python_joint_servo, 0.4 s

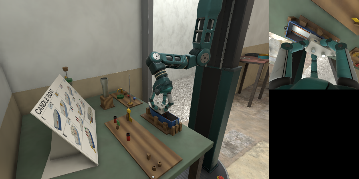R joints 18 -4 102 40 -108 82, 344 -17 101, 0 0 -100, -1 -100 0, 40, tips 0 -26 151, 25 14 152, -26 15 152. Torso joints 836. Base. Camera 811 435 460, -52 -77 -38, -82 57 -3
arm.servo_j([0.317, -0.063, 1.785, 0.694, -1.883, 1.432])
arm.gripper.move(0.040)
arm.move_thumb(0.000, -0.026, 0.151)
arm.move_index(0.025, 0.014, 0.152)
arm.move_middle(-0.026, 0.015, 0.152)
torso.move(0.836)
base.move(0.000, 0.000, 0.000)

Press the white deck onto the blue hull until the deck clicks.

arm.servo_j([0.317, -0.063, 1.743, 0.687, -1.852, 1.405])
arm.gripper.move(0.025)
arm.move_thumb(0.000, -0.012, 0.145)
arm.move_index(0.001, 0.005, 0.141)
arm.move_middle(-0.003, 0.007, 0.142)
